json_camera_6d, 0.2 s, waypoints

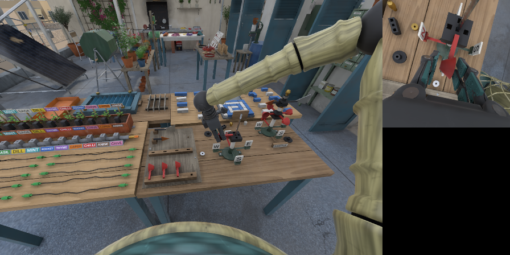R 149 39 731, 42 65 64, 11 66 -74, 40. Base. Camera 676, 0 -75 -66
{"arm": {"position": [0.149, 0.039, 0.731], "rotation": [0.901, -0.380, -0.210, 0.106, 0.662, -0.742], "gripper": 0.040}, "base": [0.000, 0.000, 0.000]}

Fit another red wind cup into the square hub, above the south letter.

{"arm": {"position": [0.148, 0.039, 0.731], "rotation": [0.901, -0.379, -0.209, 0.106, 0.661, -0.742], "gripper": 0.040}, "base": [0.000, 0.000, 0.000]}
